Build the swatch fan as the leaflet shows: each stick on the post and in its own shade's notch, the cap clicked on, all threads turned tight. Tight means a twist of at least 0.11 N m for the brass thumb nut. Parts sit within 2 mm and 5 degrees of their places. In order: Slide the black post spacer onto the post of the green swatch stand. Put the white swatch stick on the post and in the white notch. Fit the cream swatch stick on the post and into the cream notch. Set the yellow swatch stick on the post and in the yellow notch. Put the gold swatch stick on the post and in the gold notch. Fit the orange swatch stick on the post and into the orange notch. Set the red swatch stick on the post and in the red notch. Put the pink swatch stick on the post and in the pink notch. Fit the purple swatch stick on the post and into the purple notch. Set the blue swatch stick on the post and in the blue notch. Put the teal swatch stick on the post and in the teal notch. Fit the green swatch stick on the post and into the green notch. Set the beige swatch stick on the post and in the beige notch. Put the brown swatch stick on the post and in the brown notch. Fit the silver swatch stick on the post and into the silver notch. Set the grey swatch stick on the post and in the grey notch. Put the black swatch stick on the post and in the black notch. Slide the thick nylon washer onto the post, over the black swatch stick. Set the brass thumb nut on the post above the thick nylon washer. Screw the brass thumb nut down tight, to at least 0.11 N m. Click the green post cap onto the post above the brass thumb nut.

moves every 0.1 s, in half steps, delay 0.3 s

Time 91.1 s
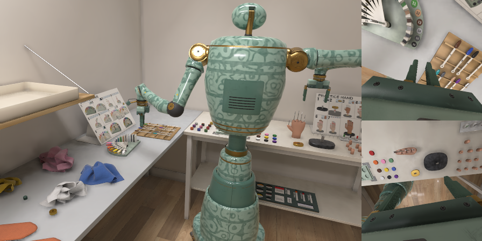C519 R706590627500600500597500476110e719518558 L447636630499600499508501600021e495594579

L589508597501516498500e523518564
L587520597501516498500
L583536592501514498500
L564552570501512498500
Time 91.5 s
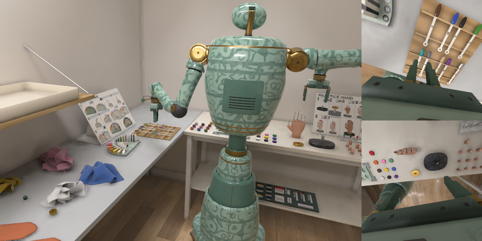C519 R706590627500600500597500476110e719518558 L466637651499600500520501598021e500598591

L540562546501508498500
L518554522
L506538507
L500520500
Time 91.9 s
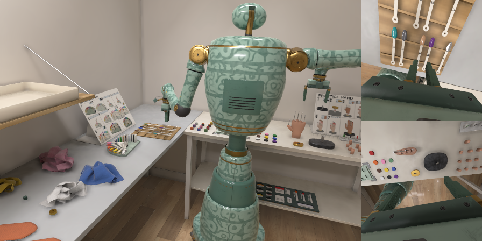C519 R706590628500600500597500476110e719518558 L482647669500600499530501596021e503599600

hold
hold
hold
hold
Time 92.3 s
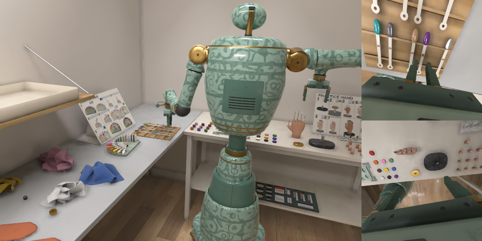C519 R706590627500600500597500476110e719518558 L483652670500600499530500595021e503599600

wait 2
L500512500
L500524500
L498530499
L498526499
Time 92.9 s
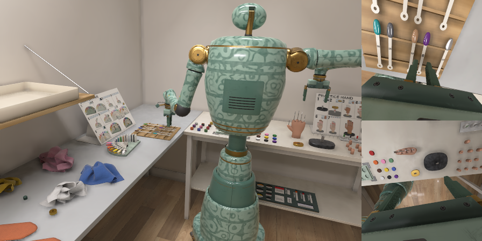C519 R706590627500600500597500476110e719518558 L483653670500600500530500595021e503599600

L500516500
L500506500502500501486
hold
L498498499500500500500
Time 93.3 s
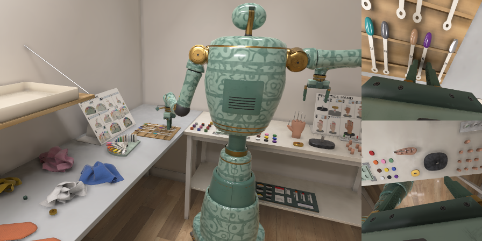C519 R706590627500600500597500476110e719518558 L483658670500600500530500595021e502599600

L498498499500500500497
hold
hold
L500500500
